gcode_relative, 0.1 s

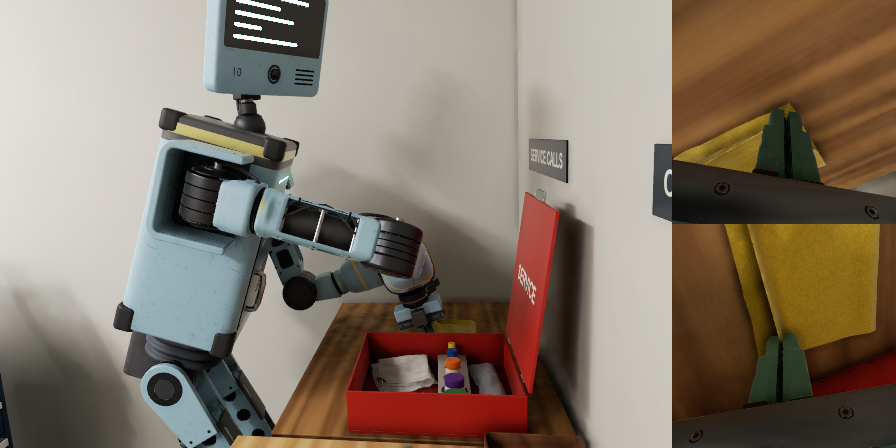R 469 18 781, 29 -2 -96, 94 -16 29, 2. L 501 231 784, 32 2 -95, 73 64 26, 2. Base. Camera 285 -1179 1285, -2 99 -16, 100 1 -6

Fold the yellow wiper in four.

T1 G91 G1 X-1.3 Y0.1 Z0.1 A0.0 B0.0 C0.0 S16.9
T2 G91 G1 X-0.9 Y0.6 Z-0.1 A0.0 B0.0 C0.0 S9.5
